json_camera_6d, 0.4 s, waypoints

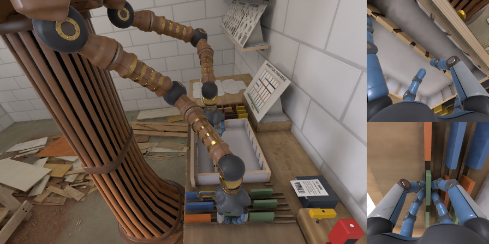R 186 373 722, 13 82 56, 73 -47 51, 21, tips 0 -19 180, 21 1 180, 1 21 179, -19 0 180. L 169 81 1038, 15 84 53, -98 6 18, 22, tips 0 21 178, 146 0 157, 0 -21 179, -145 0 158. Base. Camera 793, -13 -82 -56
{"right": {"position": [0.186, 0.373, 0.722], "rotation": [-0.675, -0.341, 0.655, 0.726, -0.467, 0.505], "gripper": 0.021, "thumb": [0.000, -0.019, 0.180], "index": [0.021, 0.001, 0.180], "middle": [0.001, 0.021, 0.179], "ring": [-0.019, 0.000, 0.180]}, "left": {"position": [0.169, 0.081, 1.038], "rotation": [-0.121, 0.547, -0.828, -0.982, 0.056, 0.181], "gripper": 0.022, "thumb": [0.000, 0.021, 0.178], "index": [0.146, 0.000, 0.157], "middle": [0.000, -0.021, 0.179], "ring": [-0.145, 0.000, 0.158]}, "base": [0.000, 0.000, 0.000]}

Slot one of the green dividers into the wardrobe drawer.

{"right": {"position": [0.182, 0.344, 0.703], "rotation": [-0.671, -0.343, 0.658, 0.730, -0.462, 0.504], "gripper": 0.000, "thumb": [0.000, -0.011, 0.174], "index": [0.009, 0.000, 0.172], "middle": [-0.001, 0.009, 0.172], "ring": [-0.008, 0.000, 0.173]}, "left": {"position": [0.182, 0.026, 1.106], "rotation": [-0.394, 0.541, -0.743, -0.909, -0.113, 0.400], "gripper": 0.023, "thumb": [0.000, 0.022, 0.178], "index": [0.145, 0.000, 0.158], "middle": [0.000, -0.020, 0.179], "ring": [-0.145, 0.000, 0.157]}, "base": [0.001, 0.001, -0.001]}
